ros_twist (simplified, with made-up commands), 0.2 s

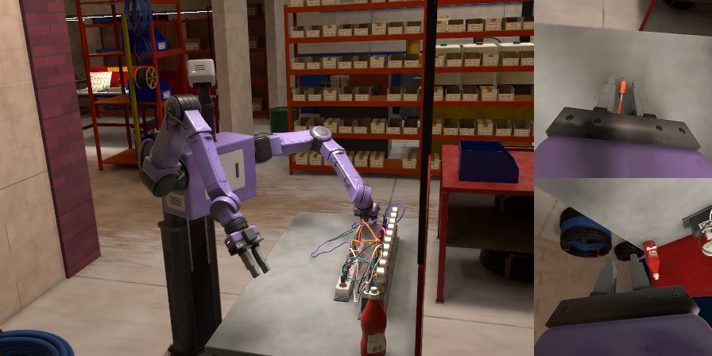R 574 -291 187, 68 -6 -73, 9 100 0, 27. L 399 554 23, -18 62 -76, 96 28 0, 27. Base. Camera 1528 -1254 859, -66 70 -29, 73 68 -5

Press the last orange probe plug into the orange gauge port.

right_twist: {linear: {x: 0.000, y: 0.000, z: 0.000}, angular: {x: 0.00, y: 0.00, z: 0.00}}
right_gripper: {position: 0.027}
left_twist: {linear: {x: 0.000, y: 0.001, z: -0.002}, angular: {x: 0.00, y: 0.00, z: 0.00}}
left_gripper: {position: 0.023}
cmd_vel: {linear: {x: 0.000, y: 0.000}, angular: {z: 0.00}}
